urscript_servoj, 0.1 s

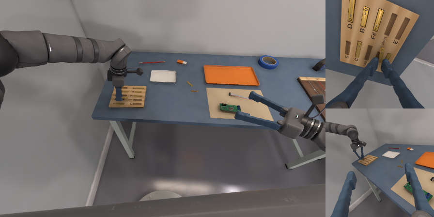R joints -45 46 35 127 137 -48 129, 393 -332 187, 69 70 -18, 69 -71 -14, 124. L joints 95 19 -121 76 -110 87 -57, 596 172 43, -2 22 -98, -100 -6 0, 8. Camera 93 -6 617, 58 -5 -81, -8 -100 0
servoj([-0.7853, 0.8038, 0.6183, 2.2156, 2.3986, -0.8423, 2.2549]) # right
rq_move(0) # right
servoj([1.6637, 0.3370, -2.1191, 1.3347, -1.9130, 1.5223, -0.9902]) # left
rq_move(238) # left

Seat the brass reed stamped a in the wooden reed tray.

servoj([1.6730, 0.3489, -2.1585, 1.3394, -1.9420, 1.4822, -1.1386]) # left
rq_move(239) # left
